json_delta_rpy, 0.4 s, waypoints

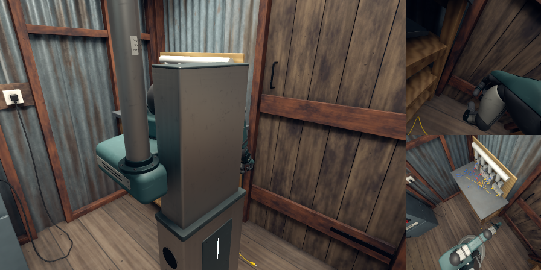R 141 -612 654, 17 -4 -98, -13 -99 2, 8, tips 18 31 106, 18 63 108, 6 44 74. Base. Camera -464 390 1325, 65 -68 -35, -72 -69 1

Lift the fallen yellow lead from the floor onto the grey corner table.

{"arm": {"position": {"x": 0.0, "y": -0.4, "z": -99.2}, "thumb": {"thumb_x": 0.1, "thumb_y": 0.2, "thumb_z": 0.5}, "index": {"index_x": -0.2, "index_y": 0.2, "index_z": 0.1}, "middle": {"middle_x": -0.1, "middle_y": 0.7, "middle_z": -0.1}}}
